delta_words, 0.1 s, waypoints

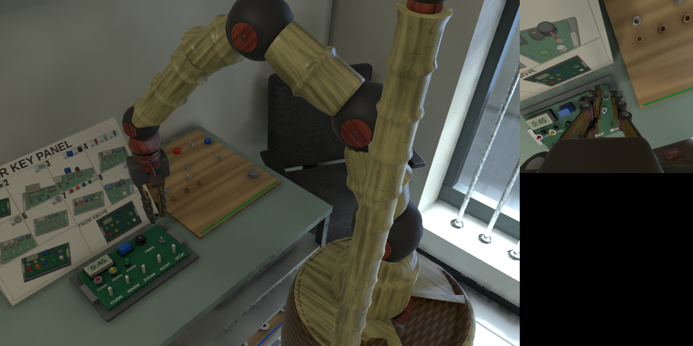R -252 864 895, 0 100 0, 90 0 45, 16. Base. Camera 946, 1 63 78, 100 -2 0

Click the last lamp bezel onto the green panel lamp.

R left 14 down 1 near 40 ccw 13 close 7 B500500500
